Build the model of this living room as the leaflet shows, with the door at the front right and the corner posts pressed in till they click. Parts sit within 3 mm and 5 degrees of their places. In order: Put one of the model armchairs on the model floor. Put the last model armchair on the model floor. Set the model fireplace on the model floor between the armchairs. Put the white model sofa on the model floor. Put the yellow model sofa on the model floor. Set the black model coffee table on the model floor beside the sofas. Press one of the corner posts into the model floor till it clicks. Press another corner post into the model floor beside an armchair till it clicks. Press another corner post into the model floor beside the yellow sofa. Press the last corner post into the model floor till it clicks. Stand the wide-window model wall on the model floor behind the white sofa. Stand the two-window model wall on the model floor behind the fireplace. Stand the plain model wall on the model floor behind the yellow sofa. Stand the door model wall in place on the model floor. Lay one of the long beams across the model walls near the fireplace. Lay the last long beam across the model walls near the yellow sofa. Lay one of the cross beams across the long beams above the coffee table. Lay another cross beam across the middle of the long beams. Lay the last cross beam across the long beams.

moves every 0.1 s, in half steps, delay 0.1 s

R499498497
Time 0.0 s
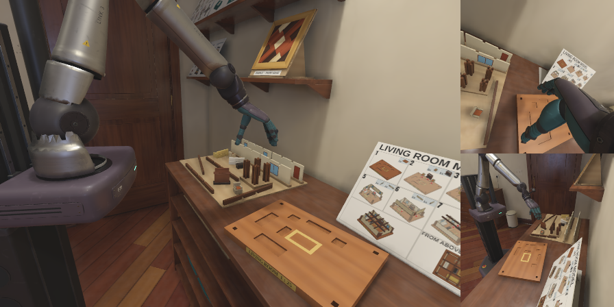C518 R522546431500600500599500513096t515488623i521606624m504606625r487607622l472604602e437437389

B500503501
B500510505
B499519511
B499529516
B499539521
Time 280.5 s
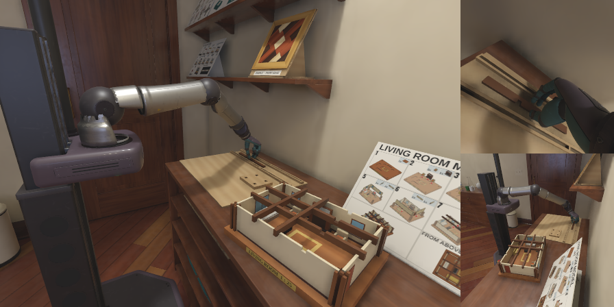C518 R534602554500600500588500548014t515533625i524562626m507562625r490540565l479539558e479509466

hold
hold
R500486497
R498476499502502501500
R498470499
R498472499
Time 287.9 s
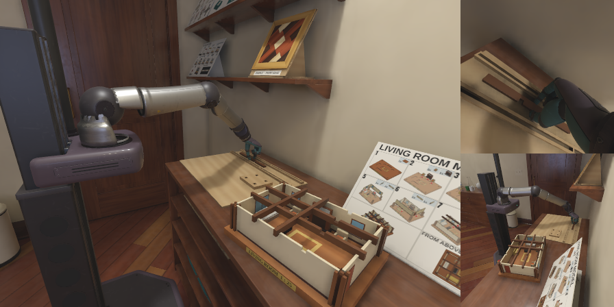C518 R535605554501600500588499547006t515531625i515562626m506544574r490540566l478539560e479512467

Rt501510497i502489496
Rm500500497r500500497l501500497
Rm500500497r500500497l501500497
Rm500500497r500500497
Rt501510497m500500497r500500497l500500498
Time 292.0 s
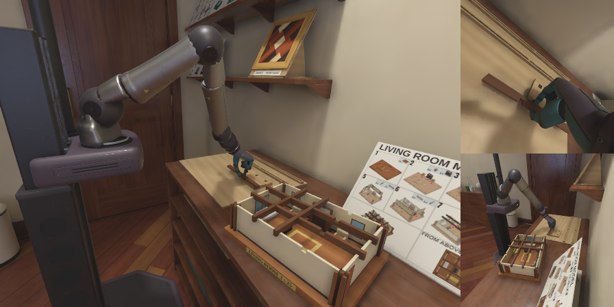C518 R516599485500600501588500548005t515533624i515561625m507545563r490542556l478542551e483476418

hold
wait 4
R497502498
R495504496500500497500
R494508495
R494508495
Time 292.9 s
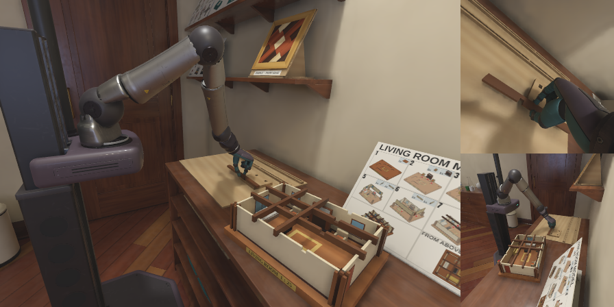C518 R516599485500600500588499548005t515533624i515561625m507545563r490542556l478542551e483476418

R495508496
R497508498
hold
R498504499
hold
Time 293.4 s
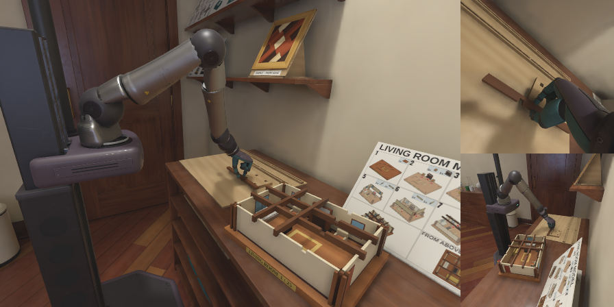C518 R516601484501600500588499548005t515533624i515561625m507545563r490542556l478542551e484478417

hold
hold
Rt500507498i501492498r500501500
Rt500502499i500497499
Rt500499500i500501500r500499500
Rt500497500i499503500r500499500
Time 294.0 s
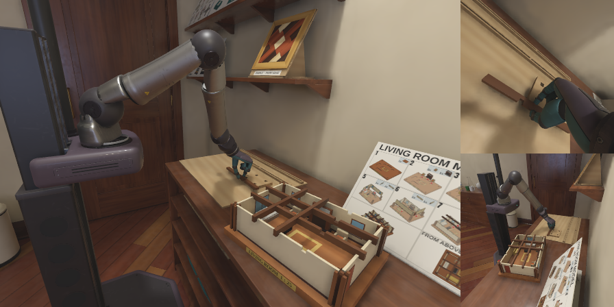C518 R516601484501600500588499548006t515532624i515561625m507545563r490542556l478542551e484478417

Rt500496500i499505500
Rt500494500i500507500m500499505r500500503l500498504
Rt500496500i500506500m500499504r500499503l500499503
Ri500503500m500499507r500499507l501498506
Rm499499507l500499503
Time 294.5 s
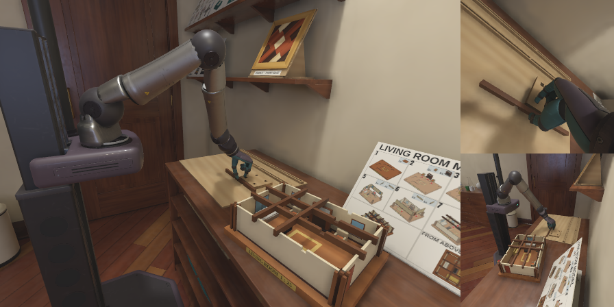C518 R516601484501600500588499548015t515526624i515568625m507544566r490541559l478541553e484478417

Ri500499500m499500506l500500503
Rm500499503r500500502l500500502
Rm500500502r500500502
Rr500500502
Rl501500501
hold
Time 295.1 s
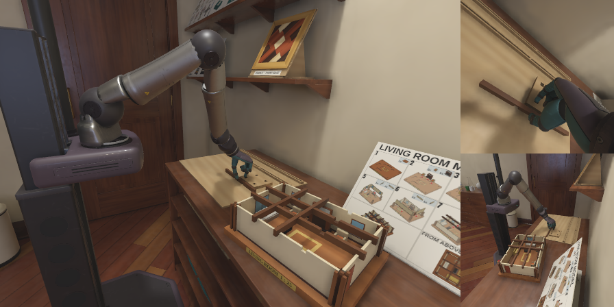C518 R516601484501600500588499548015t515525624i515568625m506543574r490540566l479540559e484478417

hold
R497488500l500499501
R493476505e490482503
R482470519e488478516
R469474537e489480530
R460480550499500502500e491486541
R457486555e493490548
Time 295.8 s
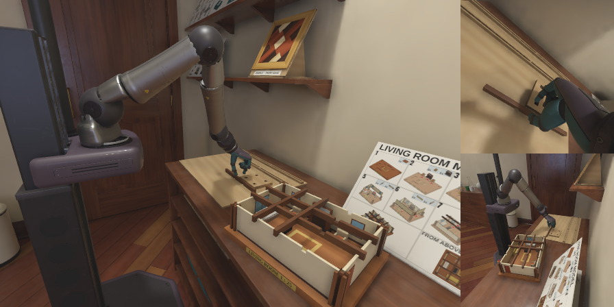C518 R514598487501600500588499548015t515525624i515568625m506543574r490540566l479539560e483475419

R464490546499498502500e495496539
R472494532
R484496518
R491498508
hold
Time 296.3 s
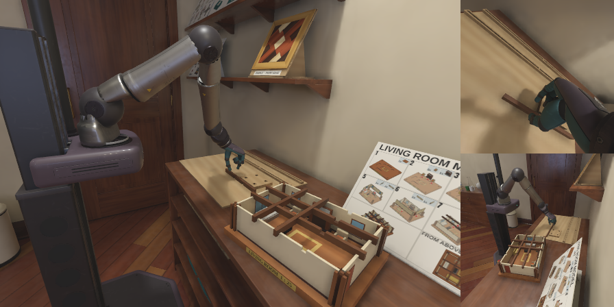C518 R507596495501600500588500548015t515525624i515568625m506543574r490540566l479539560e482474426

hold
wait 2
Rt500499500i500502500m500500501
Rt500491502i501511502m499501512
Rt500478502i501523502m499511532
Rt500469499i504530499m498540546
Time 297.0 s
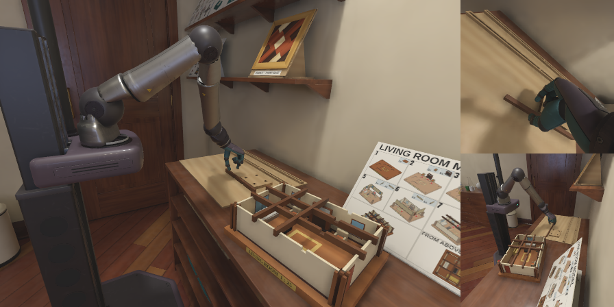C518 R507596496501600500588500548019t515523625i515572626m506543577r490540566l479539560e482474426

R498498499t501472497i508525497m500560537
Rm501545518
Rm502527502
Rm501510499
hold
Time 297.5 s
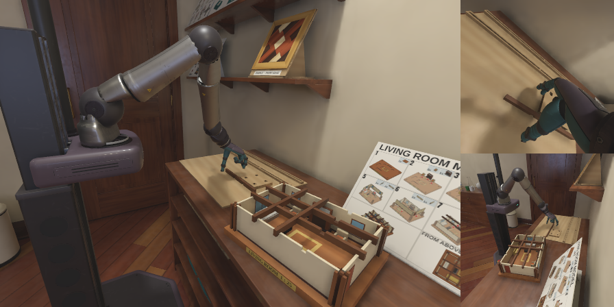C518 R507596496501600500588500548096t515488623i524605624m506600626r490540566l479539560e482474426

hold
hold
Rt500510501i500495501m500493500
Rt500517501i500488501m500487500
Rt499515501i500487501m500487501
Rt499513500i500489499m500487500
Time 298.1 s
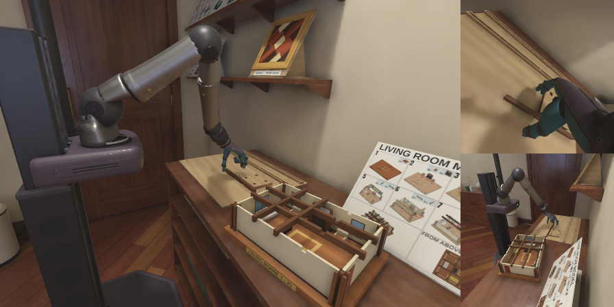C518 R507596496501600500588500548087t516497624i524599626m506599625r490540566l479539560e482474426

Rt500514500i500490500m500488500
Rt500514500i500489500m500488500
Rt500513500i500488500m500488500
Rt500510500i500489500m500488500
Rt500509500i500488500m500488500
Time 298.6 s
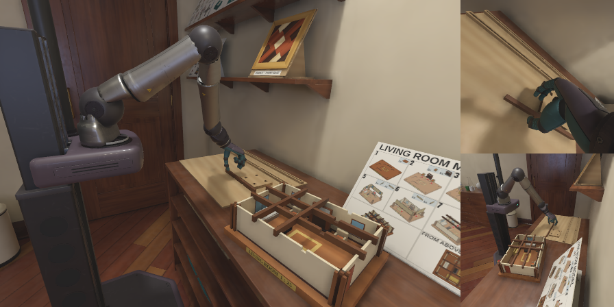C518 R507596496501600500588500548043t515520624i524578625m506577625r490540566l479539560e482474426

Rt500508500i500488500m500489500
Rt500502499i500498499m500498499
Rt500502500i500495500m500496500
Rt500502500i500498500m500498500
Rt501506499i499494499m500495499r500500498l500501498
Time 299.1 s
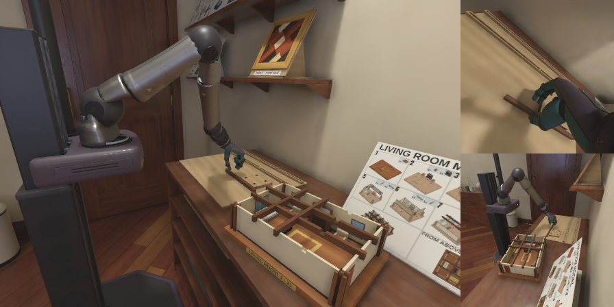C518 R507596496501600500588500548024t515527624i524567625m506566625r490540566l479539560e482474426

Rt500501500i500499500m500499500r499500500l500501500
Rt500504499i500497499m500498499r500500499l500500499
Rt500499500i500501500m500501500r500500501l501500501
Rt500504499i500498499m500498499r500500499l501500499
R498500499t500498501i500501501m500501501r500500501l500500501
R498510499
R498520499502502501500
R500520497
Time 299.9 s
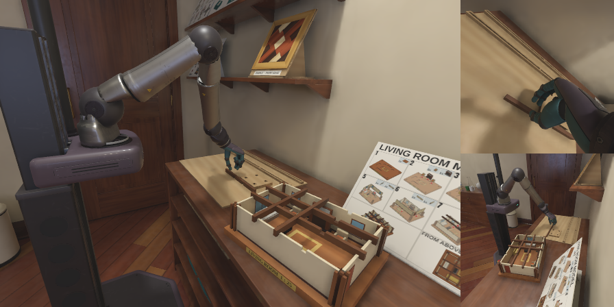C518 R507596496501600500588500548018t515531624i524564625m506564625r490540566l478539559e482474426

hold
R500504497500500500500
R498500499
hold
hold
hold
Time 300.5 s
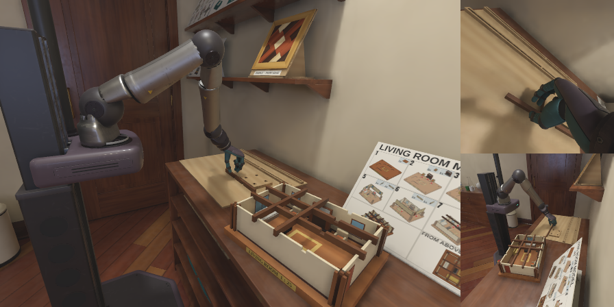C518 R507599496500600500588500548019t515530624i524564626m506564625r490540566l478539560e483477426

R498504499
R498512499
R498522499500498500500
R498526499t500505500i500494500m500495500
R498524499
R498520499t500505500i500494500m500495500
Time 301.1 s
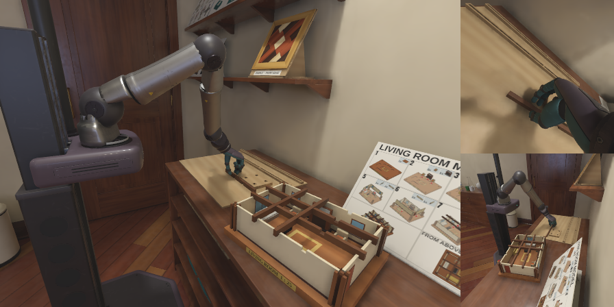C518 R507602496500600500587500548014t515532625i524561626m506562625r490540566l478539560e484479427

Rt500505500i500494500m500495500
Rt500505500i500494500m500495500
Rt500500499i500499500m500495500
Rt500505498i499497498m500499499
Rt501510497i499495498m500498498r500500498l501500498
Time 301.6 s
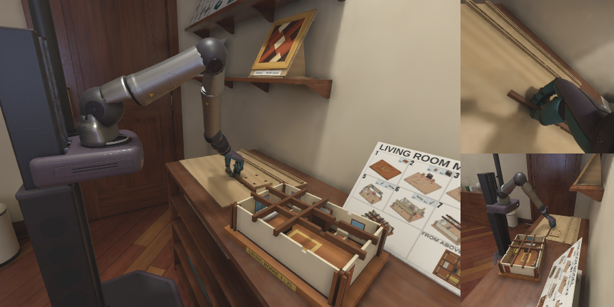C518 R507604496500600500587500549007t515534625i524557626m506556626r490540566l478539560e485482427

Rt501514496i499494498m500496497r500500497
R495498506l501501497
R490498515i498493497r500500497
R485498526r500500497l501500498
R481498531r500500497l500500498
